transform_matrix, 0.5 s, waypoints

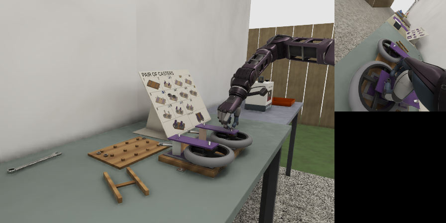R 437 -86 81, 0 0 -100, 45 89 0, 11, tips 15 23 90, 14 56 92, 5 37 62, -8 34 55, -18 33 50. Base. Camera 371 726 307, 34 -92 -21, -94 -35 1
matrix: -0.892 0.453 0.002 0.437 0.453 0.892 -0.004 -0.086 -0.004 -0.003 -1.000 0.081; gripper: 0.011; thumb: 0.015 0.023 0.090; index: 0.014 0.056 0.092; middle: 0.005 0.037 0.062; ring: -0.008 0.034 0.055; little: -0.018 0.033 0.050
base: 0.000 0.000 0.000

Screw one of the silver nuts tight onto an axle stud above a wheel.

matrix: -0.983 -0.181 0.003 0.436 -0.181 0.983 -0.002 -0.084 -0.002 -0.002 -1.000 0.080; middle: 0.005 0.037 0.063; little: -0.018 0.033 0.049
